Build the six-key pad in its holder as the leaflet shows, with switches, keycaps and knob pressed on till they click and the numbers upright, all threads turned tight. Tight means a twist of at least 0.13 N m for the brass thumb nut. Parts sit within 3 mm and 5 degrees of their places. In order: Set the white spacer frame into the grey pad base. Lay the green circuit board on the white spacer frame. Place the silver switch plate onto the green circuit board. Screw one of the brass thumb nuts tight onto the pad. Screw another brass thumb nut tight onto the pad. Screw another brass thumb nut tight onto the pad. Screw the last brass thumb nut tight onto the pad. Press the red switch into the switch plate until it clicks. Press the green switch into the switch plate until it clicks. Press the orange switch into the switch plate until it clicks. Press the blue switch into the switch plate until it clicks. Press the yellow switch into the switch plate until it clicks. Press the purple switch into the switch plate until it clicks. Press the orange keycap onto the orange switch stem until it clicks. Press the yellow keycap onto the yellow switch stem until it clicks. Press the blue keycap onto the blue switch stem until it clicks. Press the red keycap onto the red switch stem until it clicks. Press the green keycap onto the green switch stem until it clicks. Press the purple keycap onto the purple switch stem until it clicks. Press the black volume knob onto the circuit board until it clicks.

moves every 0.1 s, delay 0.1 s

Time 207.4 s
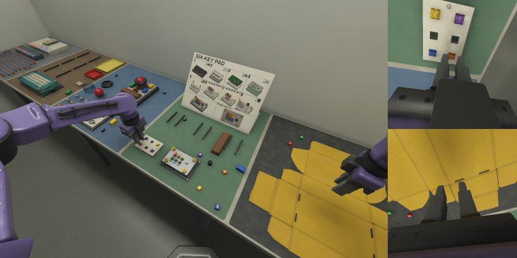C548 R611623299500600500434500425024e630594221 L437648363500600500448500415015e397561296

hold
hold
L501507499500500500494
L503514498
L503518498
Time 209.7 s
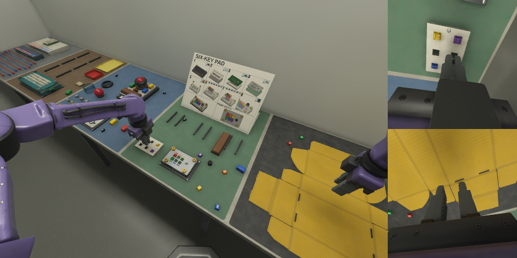C548 R611623299500600500434500425024e630594221 L451645357500600500448500415003e402558298

L574499468e535490515
L571500469e538491515
L564501472e536493513
L551502477
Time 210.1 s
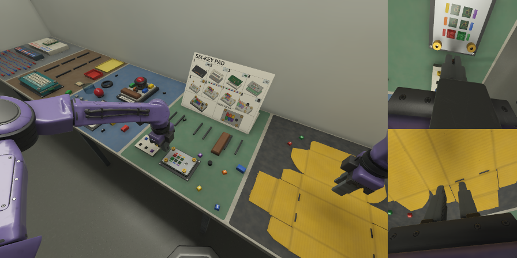C548 R611623299500600500434500425024e630594221 L474645348500600500448500415003e413555303

L538502483
L523501490
hold
L504500498
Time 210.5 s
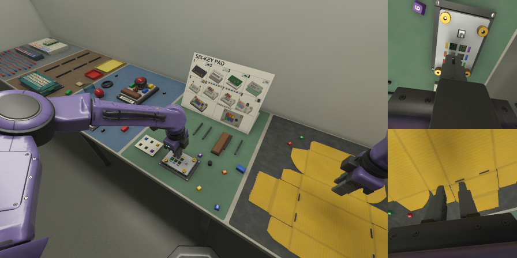C548 R611624299500600500434500425024e630594221 L484646343500600500448500415003e419554304

hold
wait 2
L500505500
L500510500
L500512500500501500500
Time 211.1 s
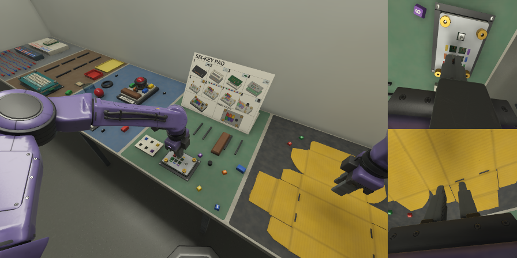C548 R611624299500600500434500425024e630594221 L484646343500600500448500415003e419555305

L500511500
L500509500
L500507500
hold
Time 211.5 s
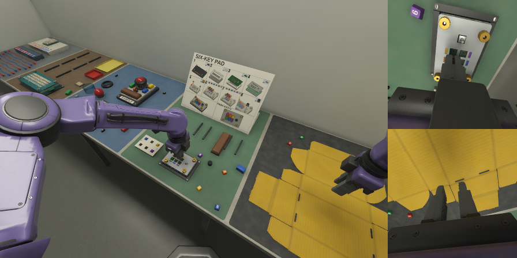C548 R611624299500600500434500425024e630594221 L484650343500600500447500415003e420556305

L500503499
L500502500
L499502500
hold
L498502500
hold
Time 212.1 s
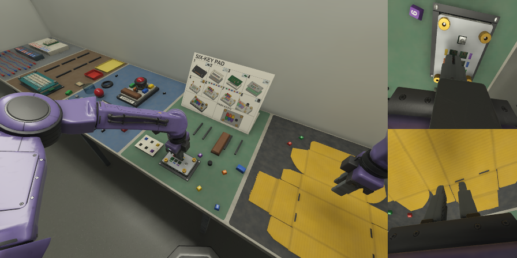C548 R611624299500600500434500425024e630594221 L484650343500600500447500415003e420556305

L498503499
L500501501
hold
hold
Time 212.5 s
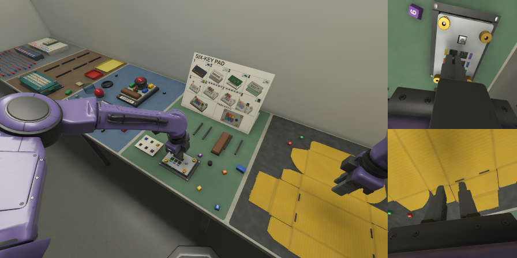C548 R611624299500600500434500425024e630594221 L484651343500600500447500415003e420556305

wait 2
L500499499
hold
L500500499500499500500
L500502499
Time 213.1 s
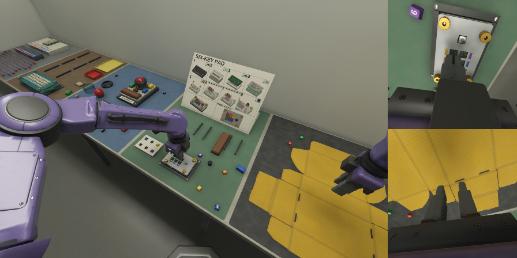C548 R611624299500600500434500425024e630594221 L484650343500600500447500415003e420556305

hold
L500502500
hold
hold
hold
L499502500
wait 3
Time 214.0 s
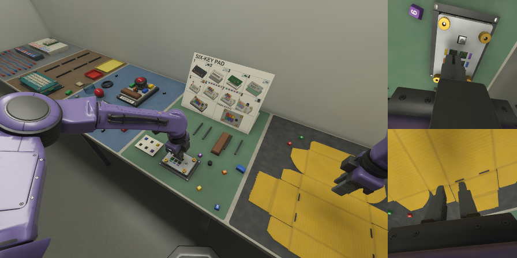C548 R611624299500600500434500425024e630594221 L484650343500600501448500415003e420556305

L499502499
hold
L500503499
hold
L500504500
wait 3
L500501500
L500499500
hold
L501501499
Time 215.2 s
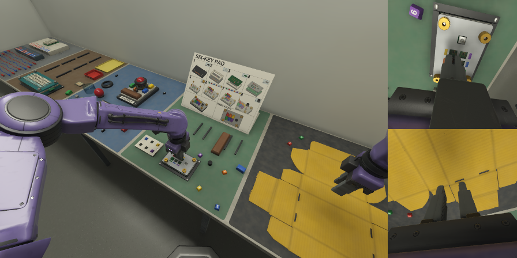C548 R611624299500600500434500425024e630594221 L484650343500600500448500415003e420556305

L501502499
L501502500
L500502501
L500501501
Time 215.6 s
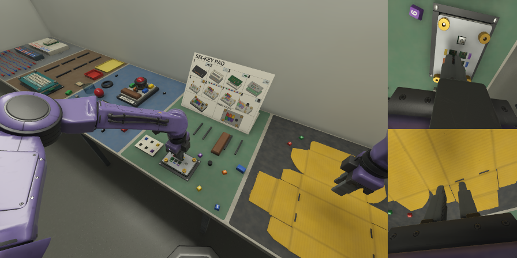C548 R611623299500600500434500425024e630594221 L484650343500600500448500415003e420556305

hold
hold
hold
hold
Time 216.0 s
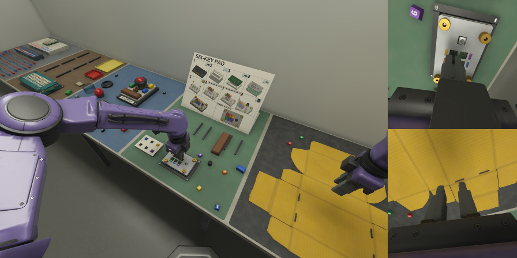C548 R611623299500600500434500425024e630594221 L484650343500600500448500415003e420556305

hold
L500499500
L499499500
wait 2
L499500500
hold
L500501500
L500502500
hold
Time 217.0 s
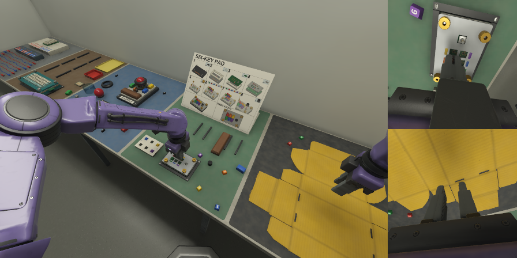C548 R611624299500600500434500425024e630594221 L484650343500600500448500415003e420556305

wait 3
L499501500
L499501500500501500500
hold
L499501499
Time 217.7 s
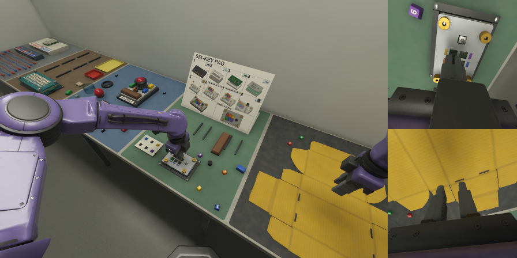C548 R611624299500600500434500425024e630594221 L484651343500600500448500415003e420556305

L500501499
hold
hold
L500500500
L500501500
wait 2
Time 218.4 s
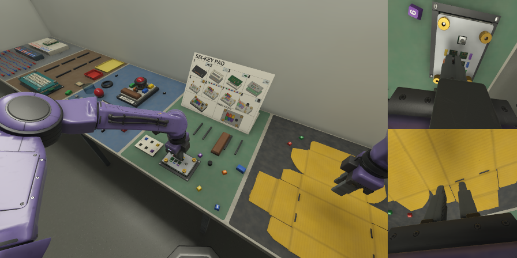C548 R611624299500600500434500425024e630594221 L484651343500600500447500415003e420556305

hold
L500504500
L500507500
L500510500
L500512500
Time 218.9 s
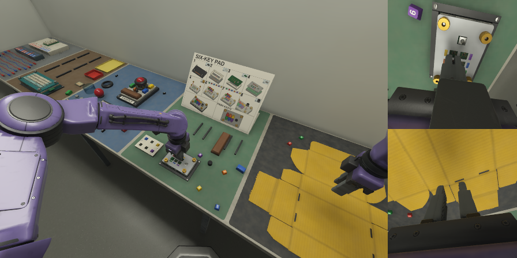C548 R611623299500600500434500425024e630594222 L484652344500600501447501415003e421556306

L500513500
L500512500
hold
hold
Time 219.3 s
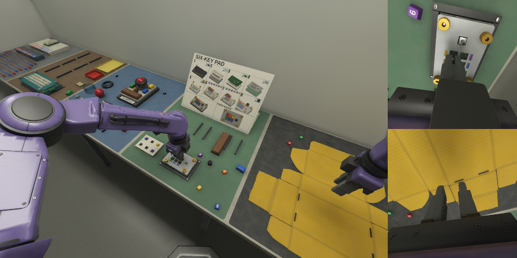C548 R611624300500600501434500425024e630594222 L484652344499600501447501415003e421557307

L500506500
L500501500499500500510
L500500500499500500507
hold
L499499499
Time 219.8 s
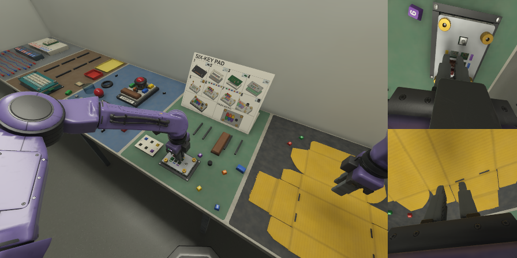C548 R611623299500600500434500425024e630594221 L484651343499600500447500415010e421556305

hold
hold
L500500501
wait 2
L500500500
